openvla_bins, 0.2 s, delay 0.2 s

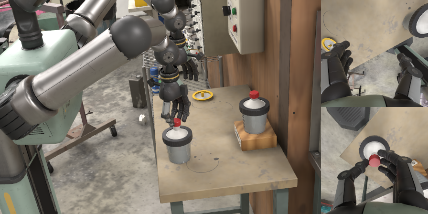R 49 38 1406, 13 86 49, 57 -47 68, 26, tips 0 -22 145, 23 16 146, 0 21 147, -23 16 146. L 75 -86 1550, 11 87 48, -58 45 -68, 113, tips 0 66 145, 23 -65 147, 0 -65 147, -23 -64 147. Base. Camera 868, -12 -87 -48

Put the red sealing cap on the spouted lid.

127 129 129 128 128 128 22 128 126 128 128 129 128 128 128 128 128 128 128 128 128 128 128 128 128 230 128 128 128 128 128 128 128 128 128 128 128 128 128 128 128
